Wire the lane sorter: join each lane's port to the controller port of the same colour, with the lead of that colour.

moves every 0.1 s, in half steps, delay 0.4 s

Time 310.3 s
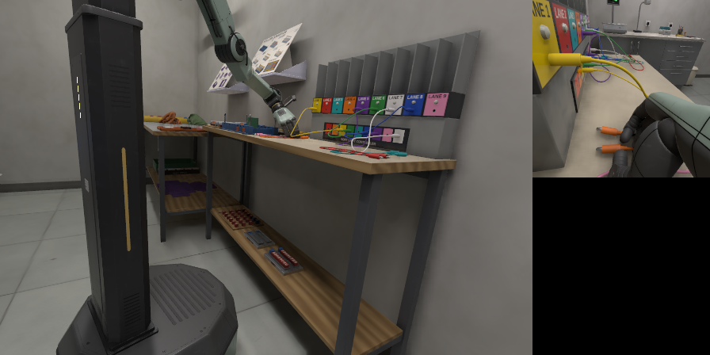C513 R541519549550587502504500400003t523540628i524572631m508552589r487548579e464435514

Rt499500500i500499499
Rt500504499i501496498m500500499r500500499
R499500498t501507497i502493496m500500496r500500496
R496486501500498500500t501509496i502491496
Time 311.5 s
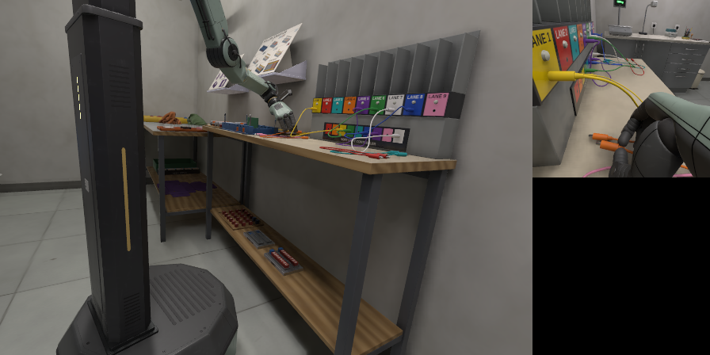C513 R534511550549587507513500401000t522542629i525565631m508553582r487548573e454444504

R470462460499472498500
R480466453499474498500r500502499
R501474441495482496500
R523484431491490494500
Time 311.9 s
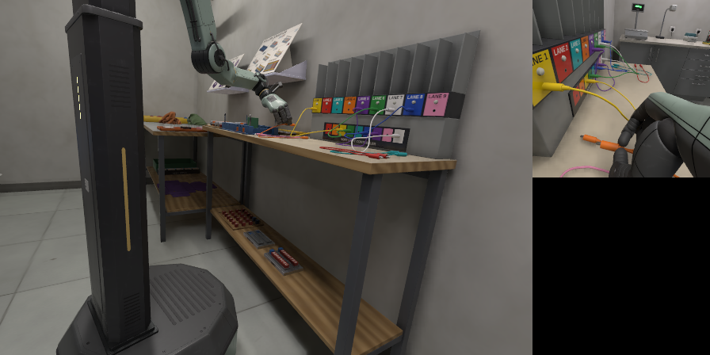C513 R527503546547587515529500404000t522542629i525565631m508553577r487550569e444452489

R545494424490494492500
R559500419490496492500
R563502419489496491500
R568506430489496491500
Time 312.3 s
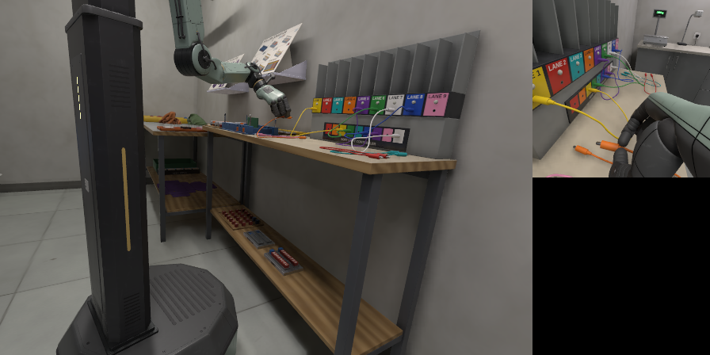C513 R524496535546587520545497411000t522542629i525565631m508554576r487552567e436455474

R580512458
R587518482
R583528502
R570534511
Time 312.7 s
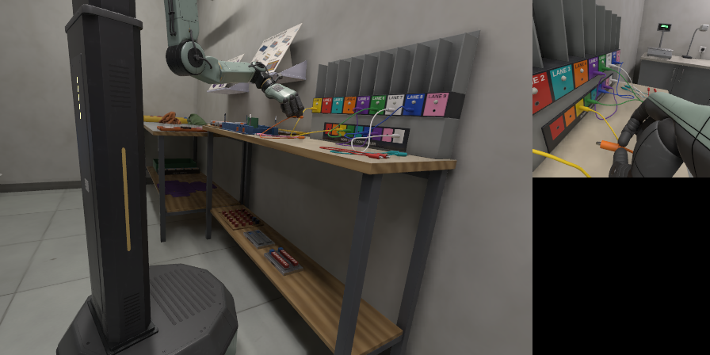C513 R538496517549585516548488413000t522542629i525565631m508554576r487552567e435456468

R548534514499500498500
R525530512
R510516508
Rt501508496
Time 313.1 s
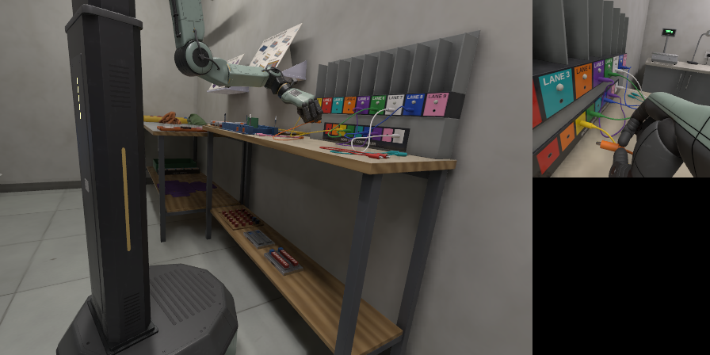C513 R556501514551585514549486414000t522542629i525565631m508554576r487552567e444454475

Rt500506497i501495497
Rt500504498i501496498
R504500502501502497500m500500501r500499501
R514502507504508492500
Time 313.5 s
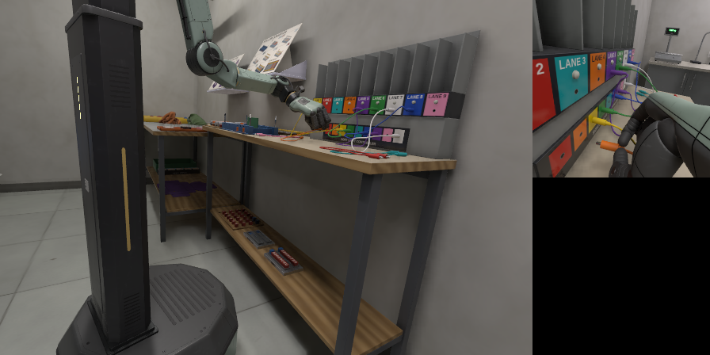C513 R561506515551585514548485414000t522542629i525565631m508554576r487552567e448453478

R523502509505510489500m500500502
R524502510503506493500
R521500513
R517498510
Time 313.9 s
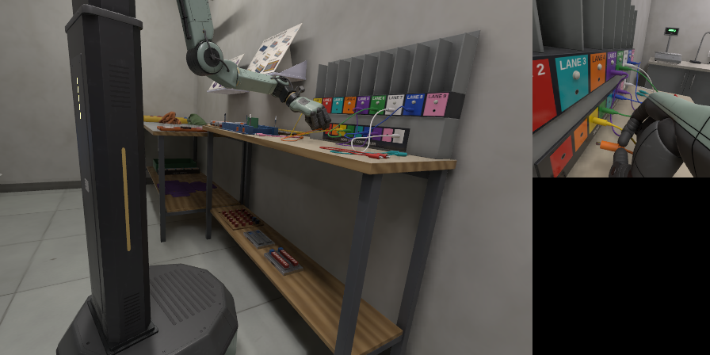C513 R562506516553584514547485413000t522542629i525565631m508554576r487551568e449453479

R516498509
R514498507
R511498505t501505497i501495497r500500501
R508498504m500500499
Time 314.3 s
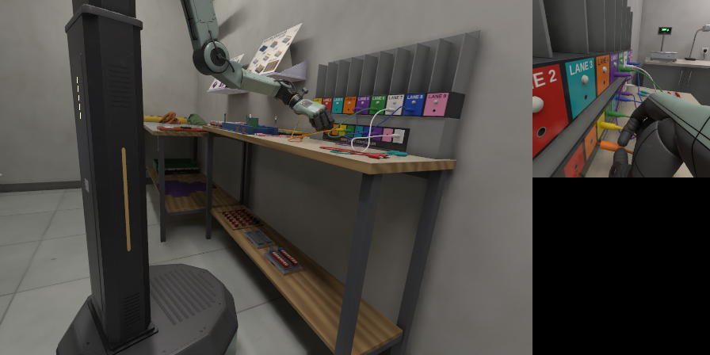C513 R567507518557581513543485411000t522542629i525565631m508554578r487551568e454451483

Rt502507497i501494497r500500499
Ri501493496
Rt502509496i501492496m500500499
hold
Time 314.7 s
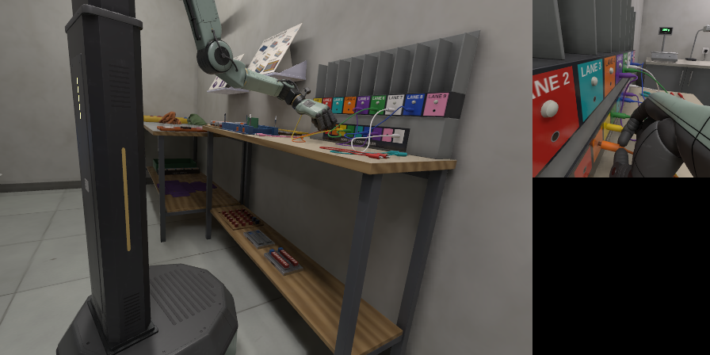C513 R569506519557581513543485411000t521542629i525565631m508554578r487551569e455450484

R505498504t503514493i503488493r500500501
R508498504t504520489i504482488m500500501
R513498508t504521488i502480487
R516498513m500501500r500501499
R519498514m500500499
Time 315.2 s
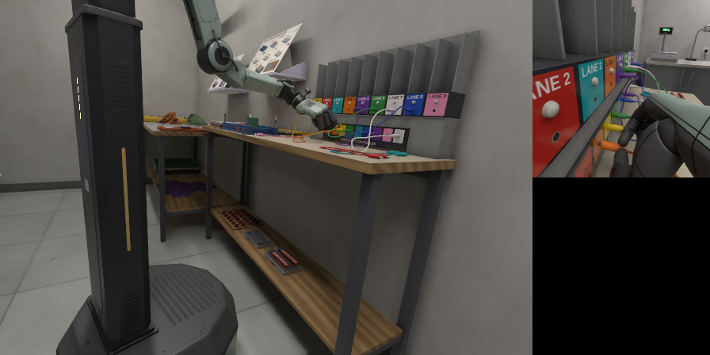C513 R569506519557581513543485411000t521542629i525565631m508554576r487551568e455450484

R522496514t507521488
R519496514
Rt506520489
hold
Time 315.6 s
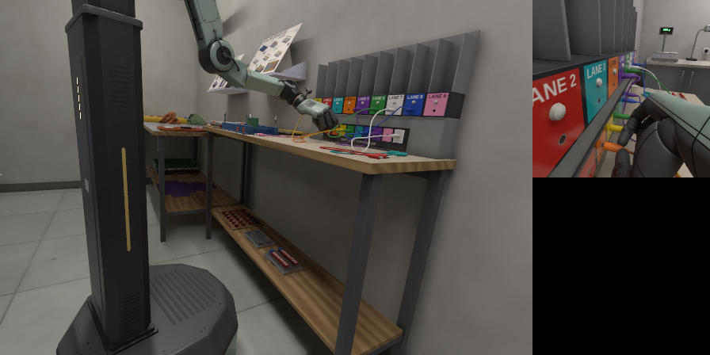C513 R571506520556581513543485411000t519543629i525566632m508554577r487552568e457450486

hold
R501494502501494502500t503512495i502488493
R487490495502488503500t500501500i500499500
R475486488502478506500t500499500i500501500
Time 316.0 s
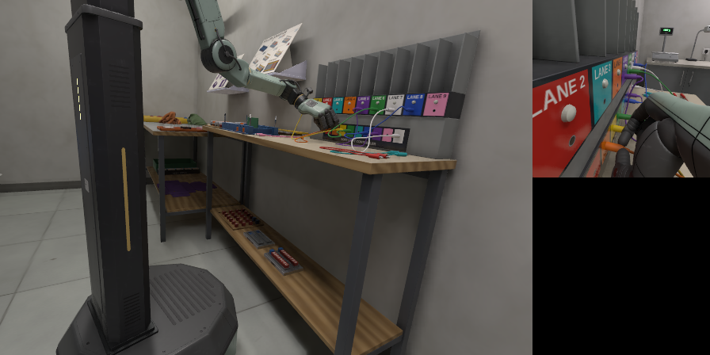C513 R572506521556582513542485411000t519543628i525566632m508554576r487552567e458449486

R463482484503470508500
R461482488503468508500t500498500i500502500m500500501r500500501
R469486494502468506500t501495500i499507499m500499506r500498505
R476494507503466508500t502492501i499509499m500500507r500499506
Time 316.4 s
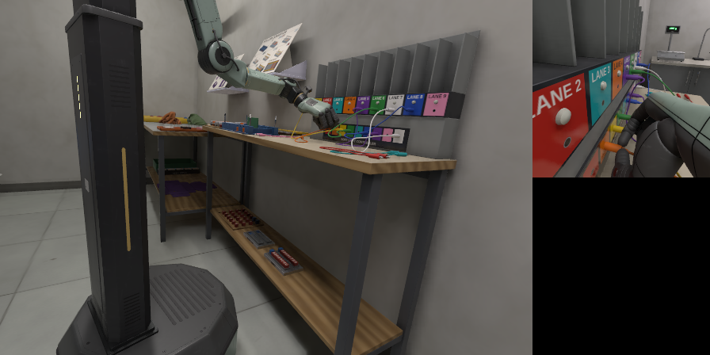C513 R569505520553583519551487415000t519543629i524566632m508554576r487552567e453452481

R478500517503466508500t502493501i499508499m500500507r500499506
R478504525503468508500t502496500m500500507r500499506
R479506529503468508500t501500499m500499506r500498505
R478510532503466508500r500498504
